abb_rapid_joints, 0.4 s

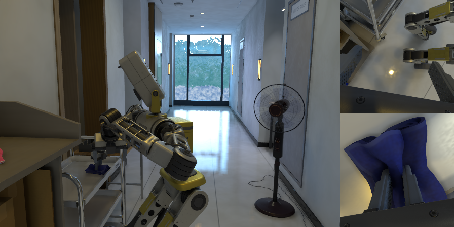R joints 82 107 -116 110 69 -52 62, 248 -537 682, 13 -13 -98, -77 -64 -1, 16. L joints 75 73 -49 125 124 -89 -40, 308 191 973, -7 -54 -84, -99 14 -1, 99. Torso joints 288. Base. Camera 513 1248 1312, -40 -91 -15, -92 40 0
T_ROB_R: MoveAbsJ [82.1,107.3,-115.9,110.0,69.2,-51.6,61.5], vmax, fine, tool0;
T_ROB_R: g_MoveTo 16.4;
T_ROB_L: MoveAbsJ [74.7,72.6,-48.8,125.5,124.3,-89.0,-39.7], vmax, fine, tool0;
T_ROB_L: g_MoveTo 99.0;
Set_torso [287.7];
Set_base [0.0,0.0,0.0];

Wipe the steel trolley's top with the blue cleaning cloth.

T_ROB_R: MoveAbsJ [84.5,112.6,-118.8,90.4,84.2,-48.3,41.0], vmax, fine, tool0;
T_ROB_R: g_MoveTo 9.8;
T_ROB_L: MoveAbsJ [74.7,72.5,-48.9,125.5,124.1,-88.9,-39.6], vmax, fine, tool0;
Set_torso [289.1];
